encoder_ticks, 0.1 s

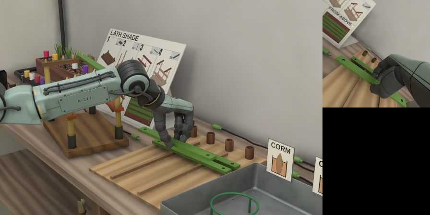R joints 22 22 80 22 -61 -31, 722 -167 79, 15 1 -99, 99 9 15, 19, tips 20 37 148, 31 74 150, 8 75 149, -13 51 68. Torso joints 756. Base. Camera -10 -1100 585, 56 76 -33, 80 -60 -1
2300,2297,2955,2296,1350,1696,19,20,37,148,31,74,150,8,75,149,-13,51,68,756,0,0,2048

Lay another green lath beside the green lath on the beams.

2266,2279,3045,2270,1331,1763,4,21,53,144,30,66,147,7,68,147,-13,51,68,756,0,0,2048
